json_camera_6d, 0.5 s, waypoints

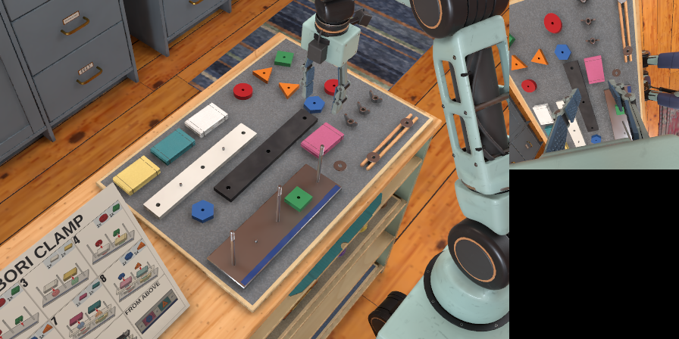R 143 -155 1259, -1 63 78, 77 50 -39, 62. Base. Camera 1064, 0 -62 -79
{"arm": {"position": [0.143, -0.155, 1.259], "rotation": [0.636, -0.600, 0.486, 0.772, 0.499, -0.394], "gripper": 0.062}, "base": [0.000, 0.000, 0.000]}

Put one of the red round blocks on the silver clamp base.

{"arm": {"position": [0.191, -0.249, 1.399], "rotation": [0.619, -0.613, 0.491, 0.785, 0.489, -0.380], "gripper": 0.062}, "base": [0.000, 0.000, 0.000]}
